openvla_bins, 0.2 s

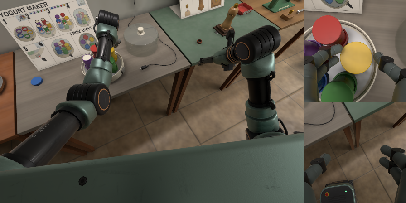R 254 -160 570, -1 -8 100, 100 -1 1, 86, tips 0 -52 146, 12 51 147, -12 51 147. L -241 -292 741, -32 5 95, 86 -41 31, 57, tips 0 41 145, 12 -30 146, -12 -37 147. Base. Camera 638, 0 -46 -89

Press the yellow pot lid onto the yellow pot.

128 128 128 128 128 128 175 128 128 128 128 128 128 128 128 128 125 125 118 128 128 128 156 128 129 128 128 123 128 128 124 127 128 128 128
